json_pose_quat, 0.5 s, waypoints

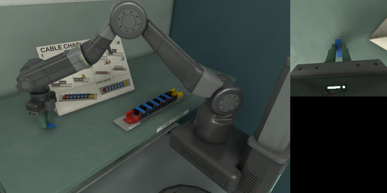R 478 509 33, 0 0 -100, 57 -82 1, 15. Base. Camera -262 686 593, 63 -59 -52, -65 -76 8
{"arm": {"position": [0.478, 0.509, 0.033], "rotation": [0.002, 0.955, 0.296, 0.001], "gripper": 0.015}, "base": [0.000, 0.000, 0.000]}

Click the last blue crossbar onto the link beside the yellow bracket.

{"arm": {"position": [0.463, 0.430, 0.093], "rotation": [0.001, 0.955, 0.296, -0.002], "gripper": 0.000}}
